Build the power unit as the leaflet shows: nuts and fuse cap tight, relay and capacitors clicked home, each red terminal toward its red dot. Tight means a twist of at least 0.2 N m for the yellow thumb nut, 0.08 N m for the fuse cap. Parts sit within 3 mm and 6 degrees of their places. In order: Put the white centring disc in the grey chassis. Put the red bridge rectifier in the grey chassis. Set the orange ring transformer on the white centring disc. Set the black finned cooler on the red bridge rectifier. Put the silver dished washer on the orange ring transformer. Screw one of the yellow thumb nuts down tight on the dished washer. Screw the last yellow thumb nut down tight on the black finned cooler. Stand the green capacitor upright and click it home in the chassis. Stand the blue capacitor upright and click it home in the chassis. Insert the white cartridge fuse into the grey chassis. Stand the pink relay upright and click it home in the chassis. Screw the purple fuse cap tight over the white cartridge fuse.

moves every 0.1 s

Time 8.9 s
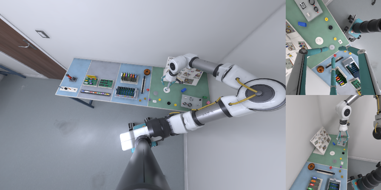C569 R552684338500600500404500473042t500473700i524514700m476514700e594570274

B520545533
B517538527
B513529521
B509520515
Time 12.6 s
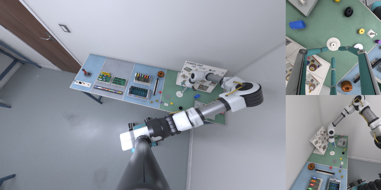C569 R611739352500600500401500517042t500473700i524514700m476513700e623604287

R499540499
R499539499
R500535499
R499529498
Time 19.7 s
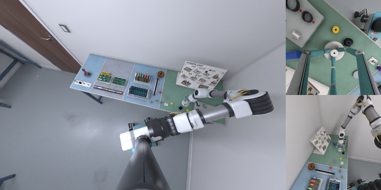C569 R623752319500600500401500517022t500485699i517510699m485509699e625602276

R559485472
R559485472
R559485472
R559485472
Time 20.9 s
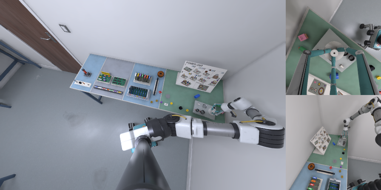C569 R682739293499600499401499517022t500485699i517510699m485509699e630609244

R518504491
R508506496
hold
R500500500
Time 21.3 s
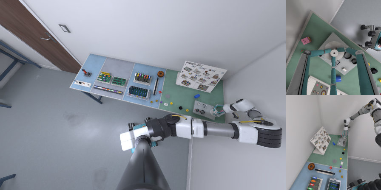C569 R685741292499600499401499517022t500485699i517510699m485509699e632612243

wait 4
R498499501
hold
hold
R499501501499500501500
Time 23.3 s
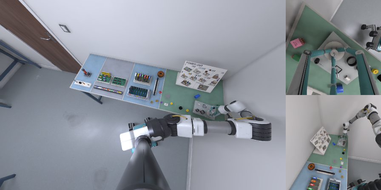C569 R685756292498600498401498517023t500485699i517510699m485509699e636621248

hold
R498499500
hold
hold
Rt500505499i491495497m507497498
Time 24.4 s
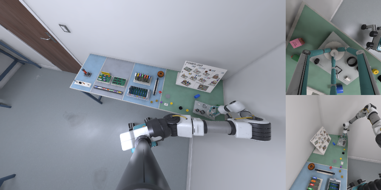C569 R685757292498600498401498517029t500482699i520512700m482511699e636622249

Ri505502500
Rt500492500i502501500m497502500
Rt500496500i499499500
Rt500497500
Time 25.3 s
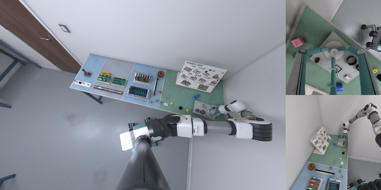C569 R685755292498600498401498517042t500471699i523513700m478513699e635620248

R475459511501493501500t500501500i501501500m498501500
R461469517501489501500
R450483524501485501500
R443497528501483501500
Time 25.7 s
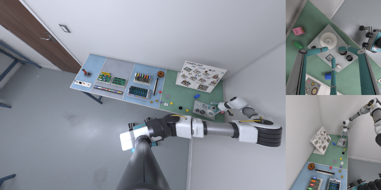C569 R674743298497600499400497505043t500473699i524514700m476514699e631611245

R441503529501482501500
R440506530501482501500
R439507530502482501500
R439507530502482501500e503506517
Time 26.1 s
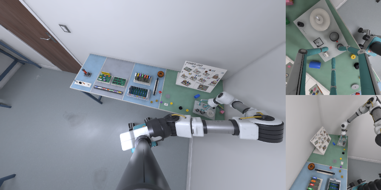C569 R657745307497600500401497486043t500473699i524514700m476514699e630607250

R439507529502482501500
R440507529502482502500
R440507529502482502500
R440507530501482501500
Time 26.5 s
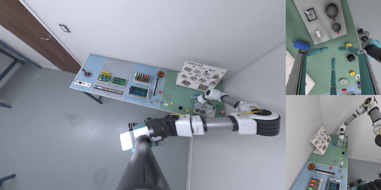C569 R634747318495600501407496462043t500473699i524514700m476514699e631608256

R439507530501482501500
R439507530502482501500
R439508529502482501500e508526528
R439508528502482501500
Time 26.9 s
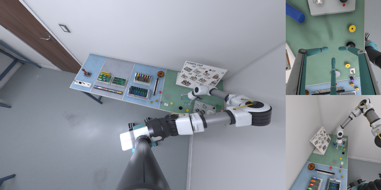C569 R613750328494600502418496443043t500473699i524514700m476514699e632613267

R440507529502482501500
R439507529502482501500
R440507529502482501500
R439507529502482501500
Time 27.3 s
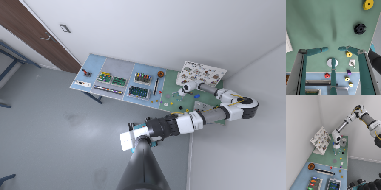C569 R593753339493600503432497427043t500473699i524514700m476514699e635626277

R440507529501482501500
R440507529502482501500
R440507529502482501500
R441507528502482501500
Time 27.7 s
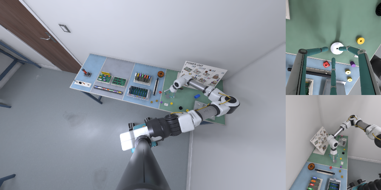C569 R572756349491600502450497414043t500473699i524514700m476514699e635650287

R443506526502483500500
R453505522502486500500
R464503516501489500500
R479501509501494500500
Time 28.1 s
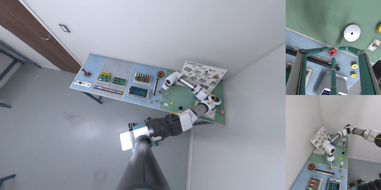C569 R556759357490599502466498406043t500473699i524514700m476514699e628673297

hold
hold
hold
hold
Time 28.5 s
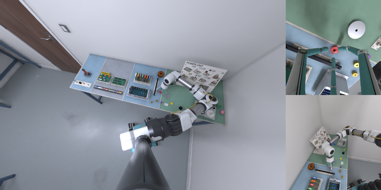C569 R553759359490599502468499405043t500473699i524514700m476514699e627675298

hold
R500499497
hold
R500499497
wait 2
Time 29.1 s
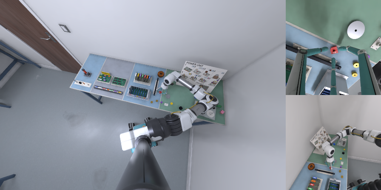C569 R554759358490599502468499405043t500473699i524514700m476514699e627675298

R499504498
R499509497
R499511497500499500500
R499510498
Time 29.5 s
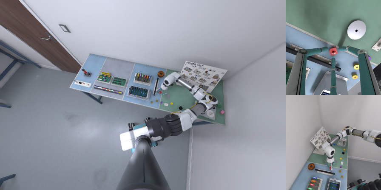C569 R554762358490599502468499405043t500473699i524514700m476514699e627675298

hold
hold
hold
Rt500505500i496497500m504497500
hold
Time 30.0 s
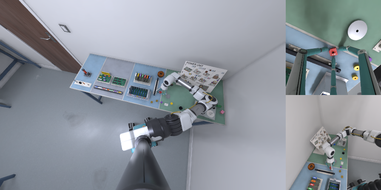C569 R554763358490599502469499405041t500474699i523514699m476514699e627676298

Rt500505500m504497500
Rt500505500i496498500m504498500
Rt500505500i496498500m504498500
Rt500505500i496498500m504498500
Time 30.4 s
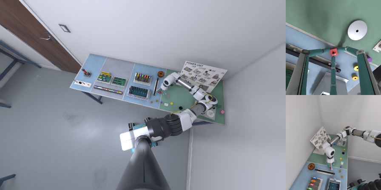C569 R554763358490599502469499405029t500481699i519511699m482511699e627676298

Rt500501500i496497500m500499500
hold
Rt500505498i495497498m506496498
Rt500512496i488493495m515492495
Rt500516495i483490494m520489493
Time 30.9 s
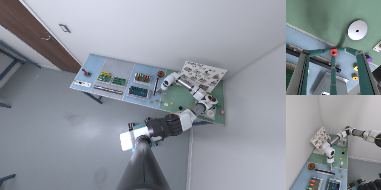C569 R553763358490599502469499405026t500482699i517510699m483510699e627676298

Rt500512497i487492496m515491495
Rt500512496i486491495m515491495
Rt500514496i484489494m516490494
Rt500515495i482488493m518489493
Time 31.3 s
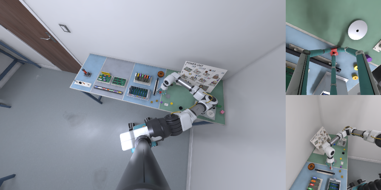C569 R553763358489599502469499405023t500484699i516511699m486509698e627676298

Rt500516495i481486492
Rm517489494
hold
R501497498
R504489497
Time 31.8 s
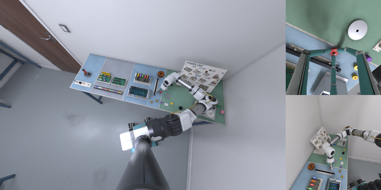C569 R554763358489599502469499405022t500484699i516511699m486509699e627676298

R511484495500498500500i482485492m517488493
R522484491500496500500t500510497i489488495m511492496
R535489485500493500500
R548491481499491500500i489488495
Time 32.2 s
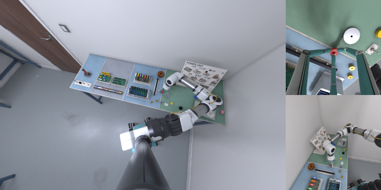C569 R560758355489599502473499404023t500484699i516511699m486509699e631667294

R557491478499490501500t500511497
R562491477499489501500
R563491476499489501500e507428473
R563491477499489501500
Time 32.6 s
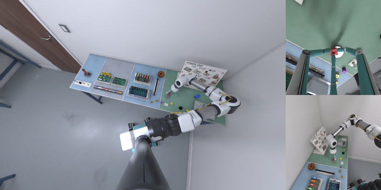C569 R580756348489599499485497401023t500483699i517510699m486509699e636643284

R562491477499489501500
R563491476498489501500
R563492475498488501500i489488495m510492496
R563492476499488501500
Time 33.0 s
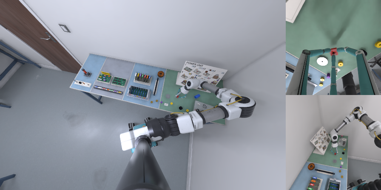C569 R602753339487599495498495400023t500483699i517510699m486509699e635625276

R562492476499488501500
R562491476499488500500
R562491475499488500500
R562491476499488500500
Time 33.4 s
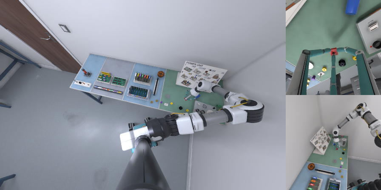C569 R624751332487599493512494401023t500483699i517510699m486509699e634619269

R562492475499489501500
R562492476499489501500
R562492476499488500500t500512496i489488495m509492496
R562491476499488500500
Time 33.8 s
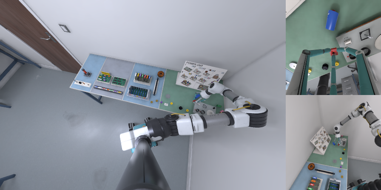C569 R646748323487599490526493404023t500483699i517510699m486509699e635618264

R561491476499488500500
R560491477499489500500
R553493479499490500500
R542494483499492500500
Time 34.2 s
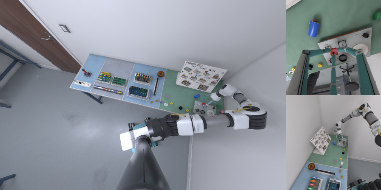C569 R664746316488598488537493407023t500483699i517510699m486509699e636621262

R527495489499494500500
R513497495t500513496i489487495m508492496
hold
hold
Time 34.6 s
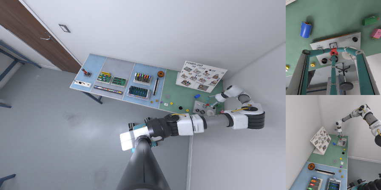C569 R674745313488598486543492410023t500483699i517509699m486509699e636623262

R499498499
hold
R499499499499501500500
R498502500496502502500
R498504501
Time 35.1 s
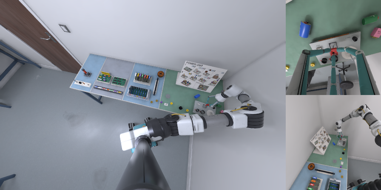C569 R674746313487598484542490410023t500483699i517509699m486509699e636623263

R498506501497501502500m507492497
R498508500
R499512499
R499516499
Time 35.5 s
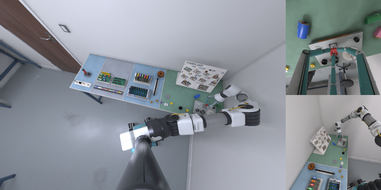C569 R674749313486597482542489410023t500483699i517509699m485508699e637626266

R499519499
R499517499
R498513499
R498508500
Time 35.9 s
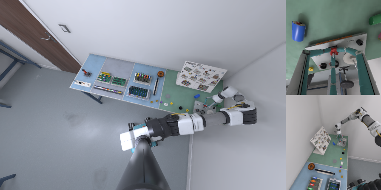C569 R674755312486597482542489410023t500483699i517509699m485508699e637630267

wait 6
R498498500
hold
hold
hold
Rt500507498i494493497m504496498
